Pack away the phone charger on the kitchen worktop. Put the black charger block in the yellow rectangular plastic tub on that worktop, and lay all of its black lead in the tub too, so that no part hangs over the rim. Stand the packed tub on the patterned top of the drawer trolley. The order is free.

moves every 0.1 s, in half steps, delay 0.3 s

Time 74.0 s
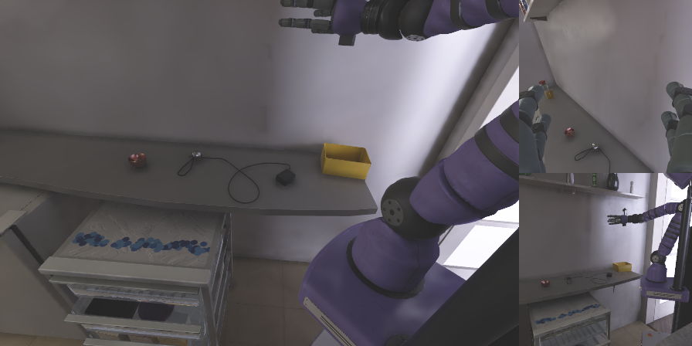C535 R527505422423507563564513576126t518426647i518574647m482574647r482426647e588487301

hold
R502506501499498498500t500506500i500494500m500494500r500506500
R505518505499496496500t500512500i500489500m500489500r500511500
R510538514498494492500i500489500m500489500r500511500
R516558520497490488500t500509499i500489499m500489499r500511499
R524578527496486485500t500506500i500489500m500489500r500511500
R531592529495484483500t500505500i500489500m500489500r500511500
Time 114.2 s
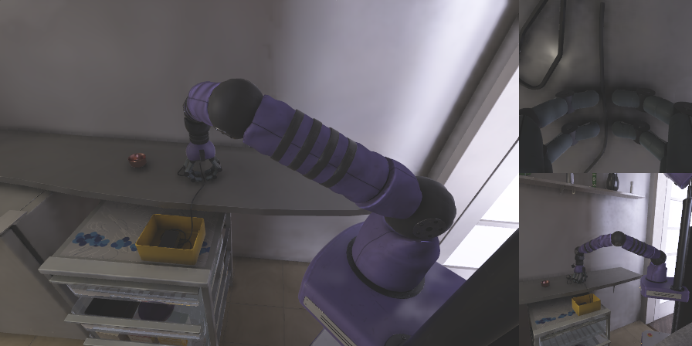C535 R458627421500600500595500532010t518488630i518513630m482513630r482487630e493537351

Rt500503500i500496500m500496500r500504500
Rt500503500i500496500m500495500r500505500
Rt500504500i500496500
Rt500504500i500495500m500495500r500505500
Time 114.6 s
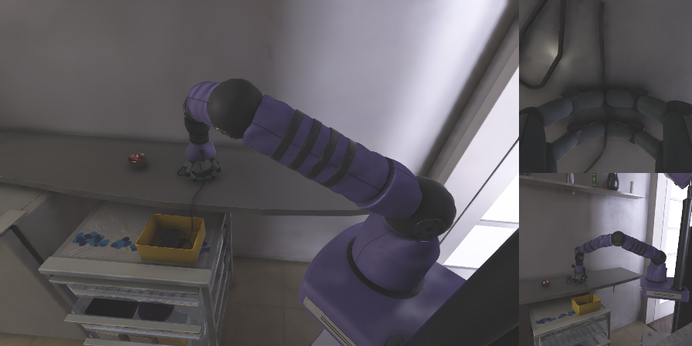C535 R458627421500600500595500532000t518492630i518508630m482508630r482491630e493537351

Rt500505500m500499500r500501500
Rt500504497i500493496m500493496r500507496
Rt500512491i500482487m500482487r500518487
Rt500518485i500473478m500473478r500527478
Rt500520484i500472476m500472476r500528477
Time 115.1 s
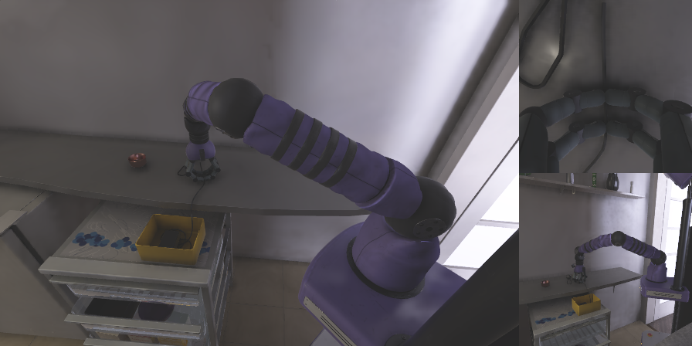C535 R458627420500600500595500532000t518493632i518507632m482508632r482492632e493536351

Rm500474478r500526478
Rr500525479
hold
hold
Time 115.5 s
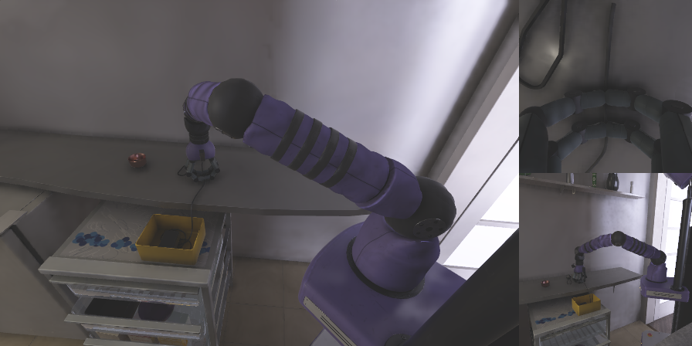C535 R458627421500600500595500532000t518494631i518507631m482505630r482496629e493536350

R500494494500484500500
R500484484499466498500
R498470471499448498500
R500462463500434500500
R498458455500420500500
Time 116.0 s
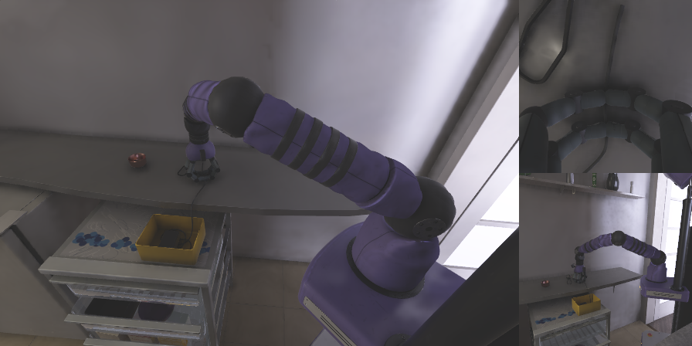C535 R458626420500600500592500540000t518494631i518507631m482505630r482495629e493536350

R494456450500410500500e523452471
R489458445500406500500e525454470
R485462440500406500500e526456474
R481468439499406498500e525464477
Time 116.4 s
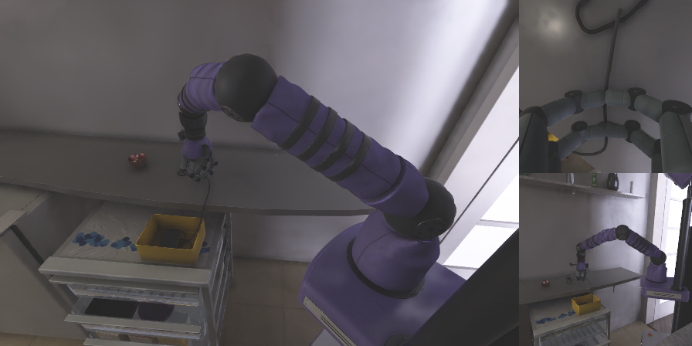C535 R457618411500600500558500581000t518494631i518507631m482505630r482495629e497527346

R476474436498408499500e519472480
R469482434498410499500
R465488433500412500500
R463494434500416500500
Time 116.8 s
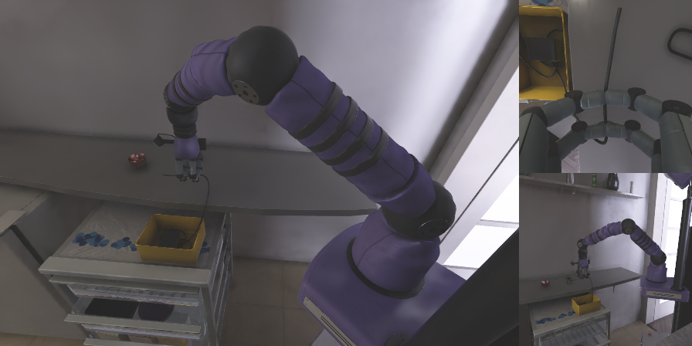C535 R453611398500600500491500600000t518494631i518507631m482505630r482495629e503517340

R461496436498418501500
R461502440498422501500
R461504442500424500500
R464506446500426500500e492508488
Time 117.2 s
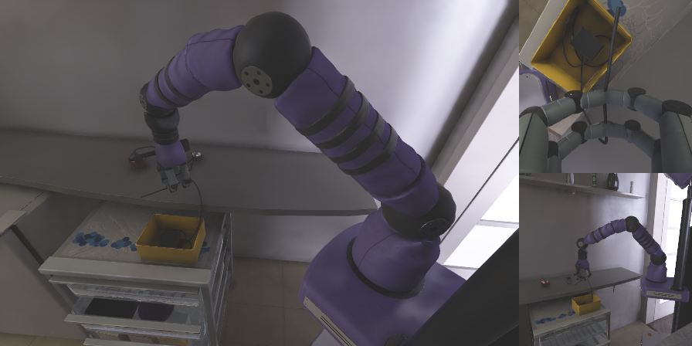C535 R447608385500600500438500578000t518494631i518507631m482505630r482495629e506513336

R467508449498426501500e491510490
R471510454498428501500
R475510463501430502500
R482510472501430502500
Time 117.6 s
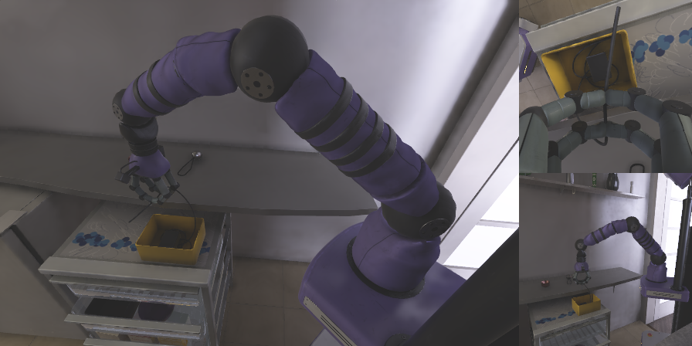C535 R437609371501600500403501524000t518494631i518507631m482505630r482495629e505514334

R488510479501430502500
R494512487501432502500
R500514494501432502500
R506514500501434502500
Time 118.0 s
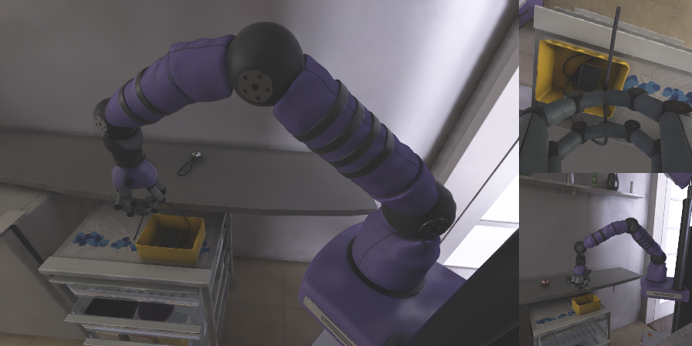C535 R432612363500600500405500470000t518494631i518507631m482505630r482495629e503516334

R510516506501434504500
R512520507504434505500e508492514
R514526504504434505500e510492512
R512530497507432509500
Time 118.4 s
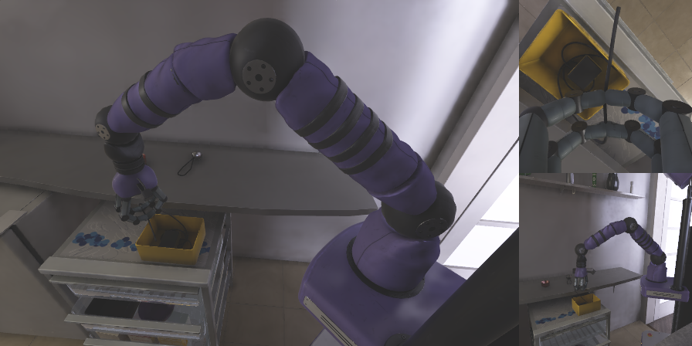C535 R433615362498600500432499427000t518494631i518507631m482505630r482495629e504515338

R509534493508432512500
R506546492511436516500
R505552495511442518500
R503532495508464512500
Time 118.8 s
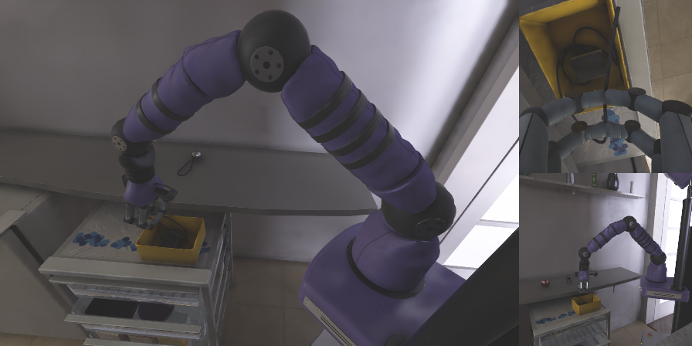C535 R435621363492600502477500403000t518494631i518507631m482505630r482495629e506513341

hold
R499500498
hold
hold
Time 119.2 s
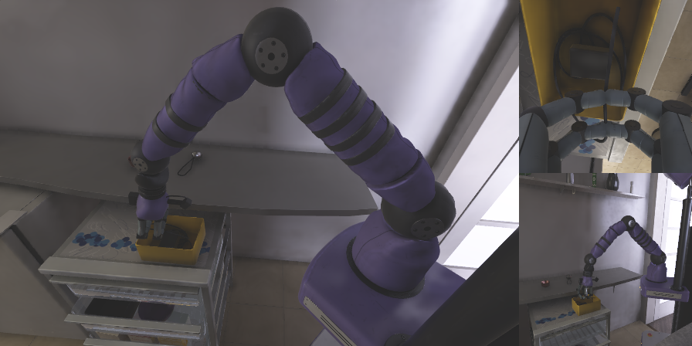C535 R435629361481598504510506401000t518494631i518507631m482505630r482495629e508512345

hold
R501500502
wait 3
R503504503503492503500
R506512507506482507500
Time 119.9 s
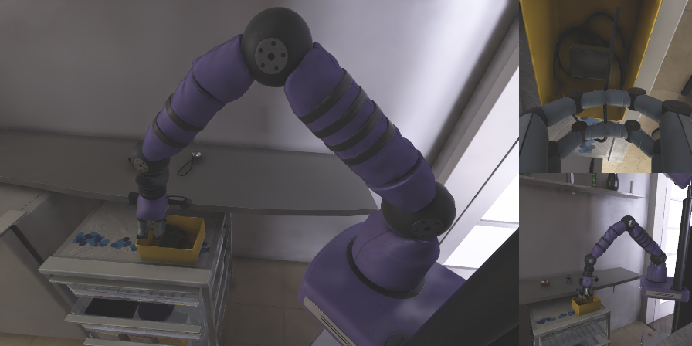C535 R435629362481598504510506401000t518494631i518507631m482505630r482495629e507512345

R509520510509470504500
R510524514511462501500
R516524512510454497500
R518522514510450493500
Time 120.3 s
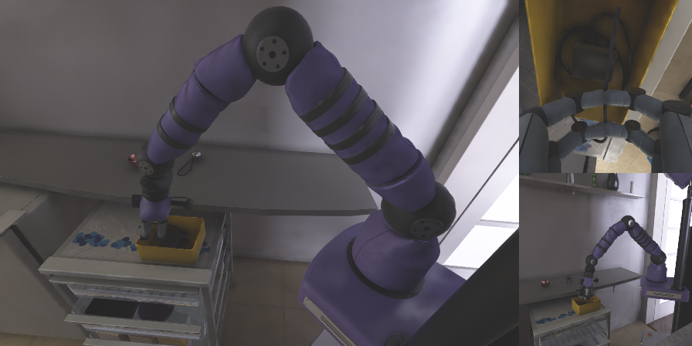C535 R436631362479598504516508402000t518494631i518507631m482505630r482495629e508512346

R517520510510448491500
R517518508509448489500
R517516508507450490500e497512518
R514518504506452490500
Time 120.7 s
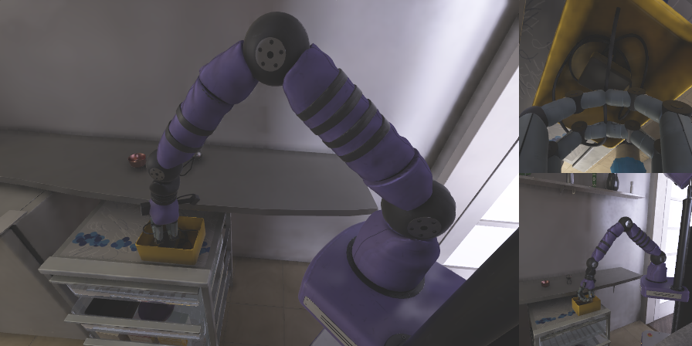C535 R439637365480598505552515416000t518494631i518507631m482505630r482495629e508514352

R509518502504458491500
R505514503504464491500
R501512498503470495500
R501510498501478498500
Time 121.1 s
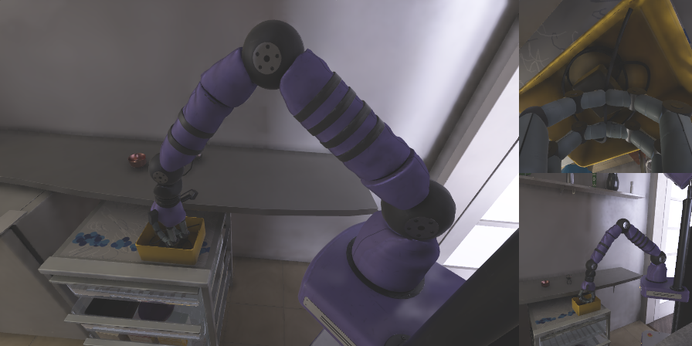C535 R443641367486599503580514442000t518494631i518506631m482505630r482495629e507516356

R500504500501490498500
hold
R500500500500500500500
hold
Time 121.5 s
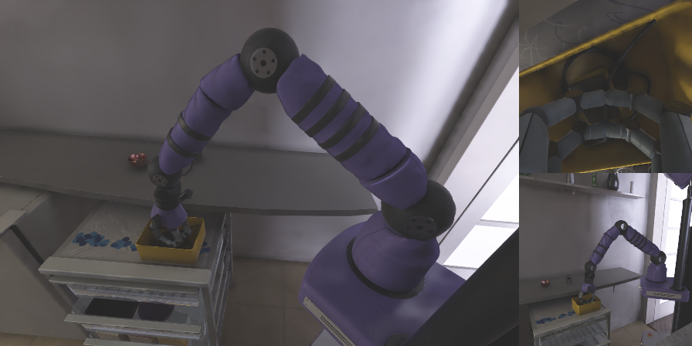C535 R443643367489599503591511460000t518494631i518506631m482505630r482495629e506519360

Rt500518485m500474479r500525480
Rt500512490i500480484m500482486r500518487
Rt500499496i500496494m500498496r500502496
Rt500490499i500509499m500510500r500489500
Rt500489500i500512500m500513501r500487501
Rt500489502i500513502m500513502r500486503
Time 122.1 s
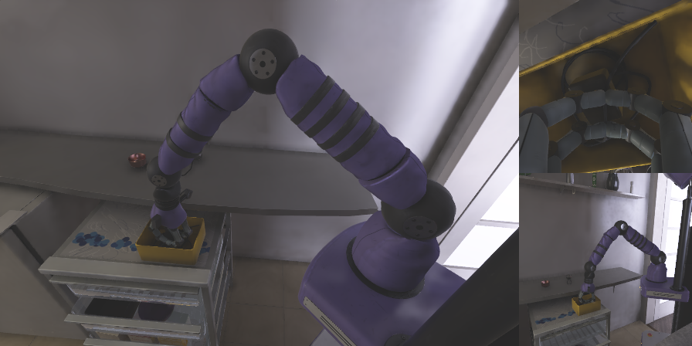C535 R443643367489599503591511460000t518494631i518506631m482505630r482495630e506519360

Rt500496501i500506501m500507501r500493502
Rm500501500r500498500
Ri500499500r500501500
hold
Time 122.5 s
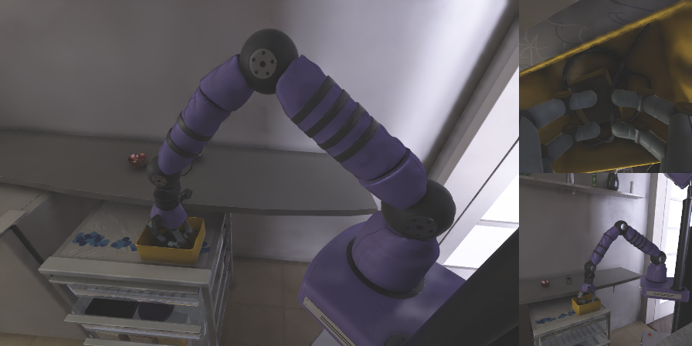C535 R443643367489599503591511460017t518483630i518516630m482516631r482484630e506519360

Rr500501500
hold
R500498500
R500494500
R502488499
R502480499
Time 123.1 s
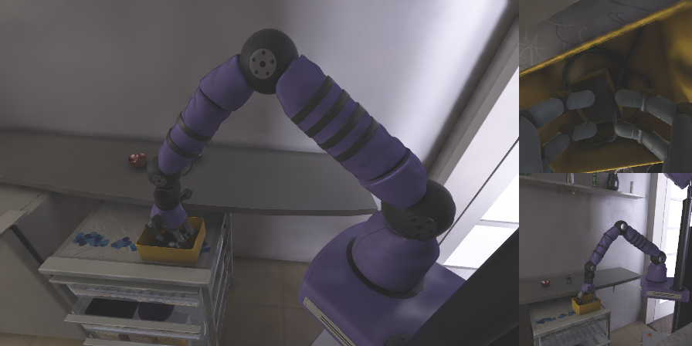C535 R443643367489599503591511460019t518483631i518517631m482517631r482483631e506519360

R502472499
R502464499
R502458499
R502448499
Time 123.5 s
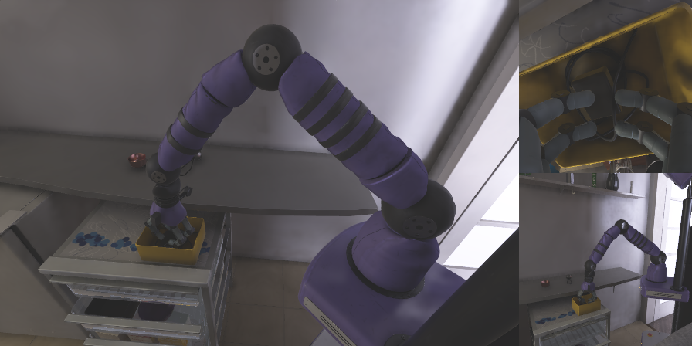C535 R443641367489599503591511460019t518483631i518517630m482517631r482483631e507518360

R504438499t500497500i500503500m500503500r500497500
R507426496t500492500i500509500m500509500r500492500
R512414492t500487500i500514500m500514500r500486500
R518406489t500485505i500517507m500517507r500483507
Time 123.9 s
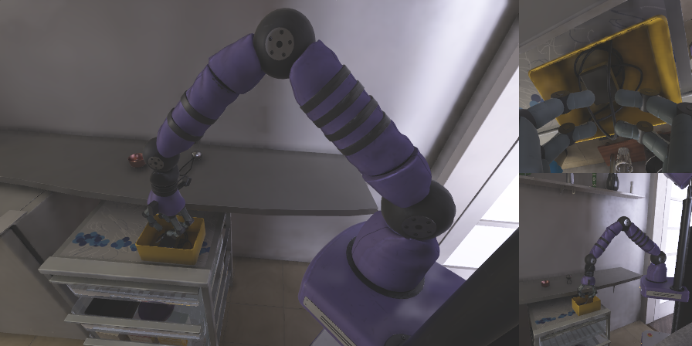C535 R444630366489599503591511460019t518483631i518517630m482517631r482483631e511513359

R523406487t500486511i500518514m500518514r500482514
R523416487t500483514i500515513m500515513r500485513
R520428488t500483510i500518509m500518509r500482509
R514448490t500482505i500518504m500518504r500482504
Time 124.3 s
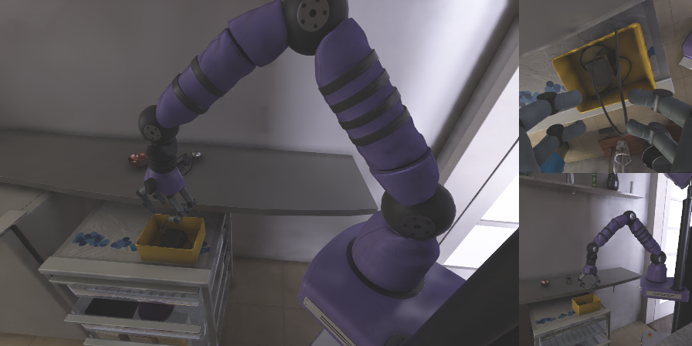C535 R447611365489599503591511460048t518468633i518532634m482532634r482468634e521503357

R509468493t500480502i500520502m500520502r500480502
R505486496t500480500i500519500m500519500r500481500
R502496499t500485501i500517500m500516500r500484500
hold
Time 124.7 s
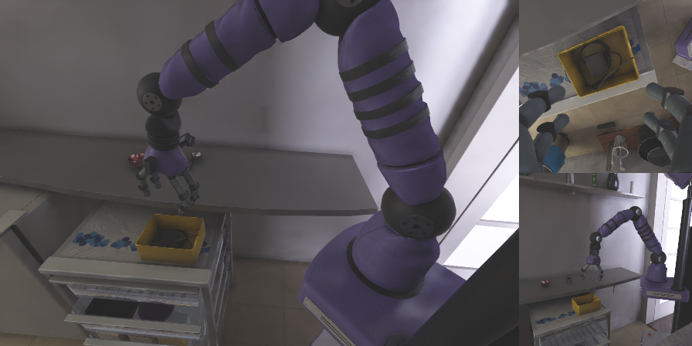C535 R451597362489599503591511460092t518447647i518554647m482555647r482446647e530495354

Rt500495500i500505500r500495500
Rm500501500
hold
hold
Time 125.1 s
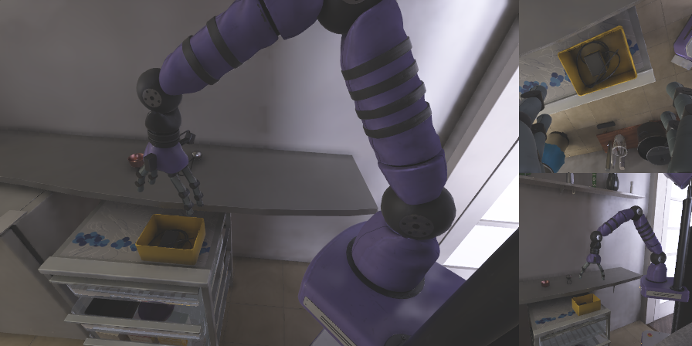C535 R451596362489599503591511460126t518428647i518574646m482573647r482427647e531495354

hold
hold
hold
hold
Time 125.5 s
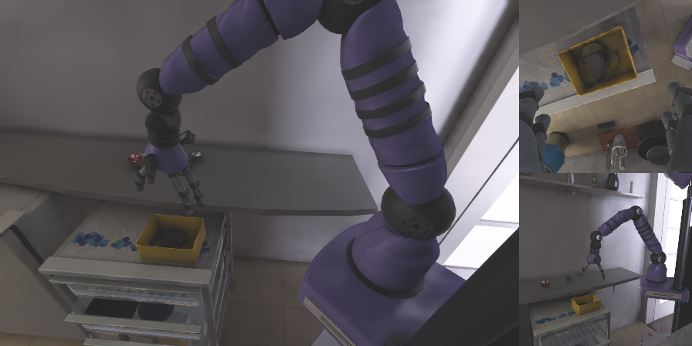C535 R451596362489599503591511460126t518426647i518574647m482574647r482426647e531495354

hold
hold
hold
hold
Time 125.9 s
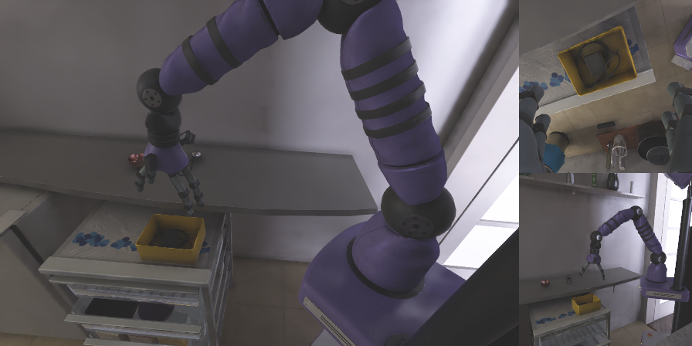C535 R451596362489599503591511460126t518426647i518574647m482574647r482426647e531495354

hold
hold
hold
hold
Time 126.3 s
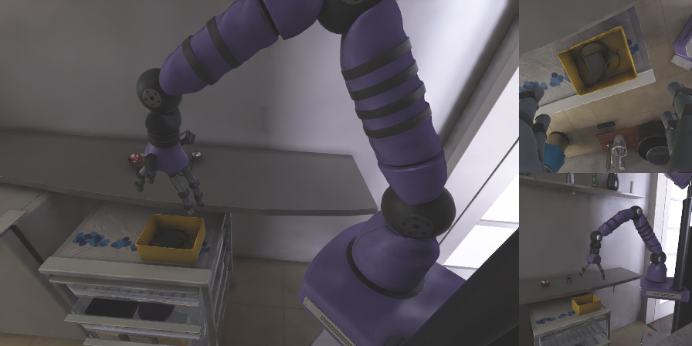C535 R451596362489599503591511460126t518426647i518574647m482574647r482426647e531495354

done
